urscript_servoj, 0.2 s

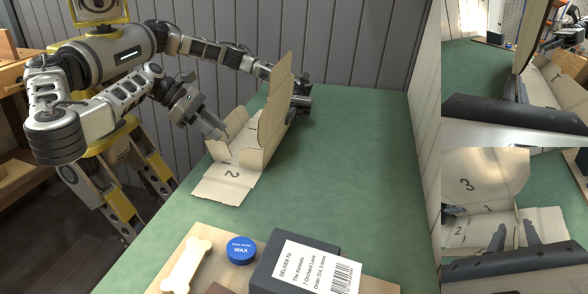R joints 86 43 -89 139 -145 88 89, 433 -93 107, 78 14 -61, 15 -99 -4, 37. L joints 64 38 -75 56 -17 72 -100, 546 122 55, 0 -100 -9, -100 0 2, 2. Torso joints 351. Base. Camera 750 -729 492, -38 77 -52, 91 42 -4
servoj([1.5048, 0.7501, -1.5479, 2.4269, -2.5306, 1.5286, 1.5569]) # right
rq_move(169) # right
servoj([1.1188, 0.6718, -1.3132, 0.9831, -0.2995, 1.2625, -1.7524]) # left
rq_move(249) # left
set_torso([0.351])
set_base([0.000, 0.000, 0.0000])

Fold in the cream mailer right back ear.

servoj([1.4550, 0.6002, -1.6429, 2.3414, -2.6051, 1.6756, 1.7007]) # right
servoj([1.1147, 0.6690, -1.3120, 0.9774, -0.2994, 1.2649, -1.7624]) # left
rq_move(255) # left
set_torso([0.353])
set_base([0.000, 0.000, -0.0001])
